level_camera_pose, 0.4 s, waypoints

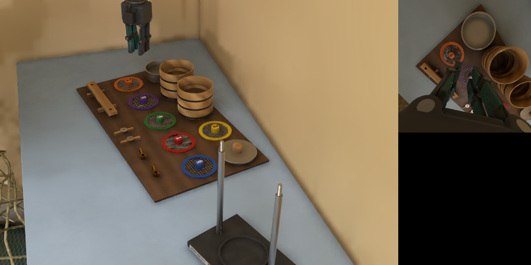R -193 773 1549, -1 100 0, 89 1 -45, 24. Base. Camera 942, 0 58 81, 100 0 0
R452693637499600500589501455024 B500500500

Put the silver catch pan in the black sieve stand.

R455700659499600500591501459024
